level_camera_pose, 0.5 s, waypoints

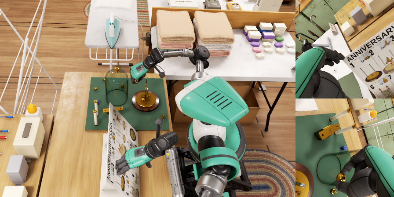R 20 1132 1175, -7 94 35, -88 11 -46, 5, tips 15 33 125, 15 62 126, 7 44 64, -10 41 57, -22 41 52. L 21 997 565, 0 100 0, 100 0 5, 96, tips 15 12 123, 21 -106 124, 4 -106 125, -13 -107 122, -28 -104 102. Base. Camera 1336, 5 73 68, 100 -7 0
R505783544493594535412511454005t500500500i500500500m500500500r500500500l500500500 L505749391500600500600500505096t500500500i500500500m500500500r500500500l500500500 B500500500

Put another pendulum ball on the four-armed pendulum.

R516787553489593534420512441000t501510497i502490497m500499501
